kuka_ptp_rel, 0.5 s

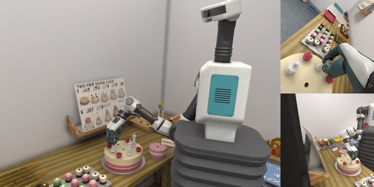R joints 19 -7 102 28 -96 -53, 490 -102 145, 7 6 -100, 46 88 9, 6, tips 15 34 123, 24 52 125, 6 58 125, -10 43 56, -22 42 51. Torso joints 445. Base. Camera 91 876 691, 25 -94 -25, -96 -26 4

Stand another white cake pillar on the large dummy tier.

PTP_REL {A1 -0.21, A2 0.15, A3 -0.74, A4 0.12, A5 0.82, A6 -0.43}
GRIP(0.0)
SET_thumb({thumb_x 1.2, thumb_y -2.5, thumb_z 1.1})
SET_index({index_x -0.1, index_y 0.9, index_z 0.4})
SET_middle({middle_x 0.3, middle_y 4.3, middle_z 1.6})
